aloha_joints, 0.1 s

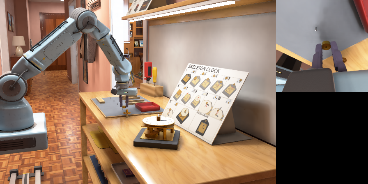R joints -2 44 19 100 -33 46 -40, 571 140 45, 0 0 -100, 87 -50 0, 19. Torso joints 503. Base. Camera 168 -1255 387, 33 93 -19, 94 -33 0
[-0.038, 0.760, 0.338, 1.747, -0.575, 0.809, -0.690, 0.26, 0.503, 0.000, 0.000, 0.000]

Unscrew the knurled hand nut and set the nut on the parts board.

[-0.048, 0.788, 0.320, 1.754, -0.571, 0.764, -0.646, 0.00, 0.503, 0.000, 0.000, 0.000]
